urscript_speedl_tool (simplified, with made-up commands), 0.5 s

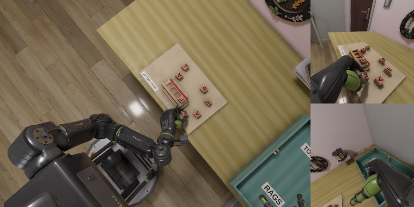R 362 673 -181, -7 56 83, 99 15 -2, 72, tips 15 -12 123, 16 105 124, 7 43 75, -10 40 66, -21 39 60. L 118 948 86, 65 71 29, 41 0 -91, 9, tips 15 -31 124, 15 -64 125, 7 -44 70, -10 -40 62, -21 -40 56. Base. Camera 988, 0 99 14, 100 0 0

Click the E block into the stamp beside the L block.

right: speedl(in_tool([0.000, 0.000, 0.001, 0.00, 0.00, 0.00]), a=5)
right: rq_move(65)
right: set_thumb([0.000, 0.000, 0.000])
right: set_index([0.000, 0.000, 0.000])
right: set_middle([0.000, 0.000, 0.000])
right: set_ring([0.000, 0.000, 0.000])
right: set_little([0.000, 0.000, 0.000])
left: speedl(in_tool([0.075, -0.040, -0.070, -0.40, -0.01, 0.40]), a=5)
left: rq_move(255)
left: set_thumb([0.000, 0.000, 0.000])
left: set_index([0.000, 0.000, 0.000])
left: set_middle([0.000, 0.000, -0.009])
left: set_ring([0.000, -0.002, -0.008])
left: set_little([0.000, -0.003, -0.006])
set_base([0.000, 0.000, 0.000])
